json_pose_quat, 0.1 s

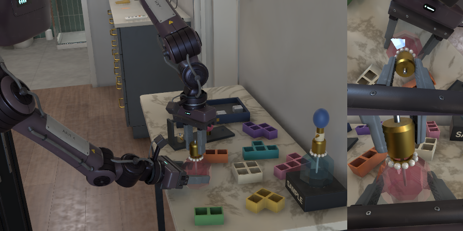R 550 -3 34, 70 63 -34, 67 -74 0, 76. L 550 -3 112, 0 0 -100, -86 51 0, 31. Base. Camera 756 -1038 657, -23 89 -39, 97 22 -5
{"right": {"position": [0.550, -0.003, 0.034], "rotation": [0.205, -0.764, -0.293, -0.537], "gripper": 0.076}, "left": {"position": [0.550, -0.003, 0.112], "rotation": [0.001, -0.495, 0.869, 0.000], "gripper": 0.031}, "base": [0.000, 0.000, 0.000]}

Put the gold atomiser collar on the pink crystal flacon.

{"right": {"position": [0.550, -0.003, 0.033], "rotation": [0.204, -0.766, -0.293, -0.535], "gripper": 0.065}, "left": {"position": [0.550, -0.003, 0.111], "rotation": [0.000, -0.495, 0.869, 0.001], "gripper": 0.042}}
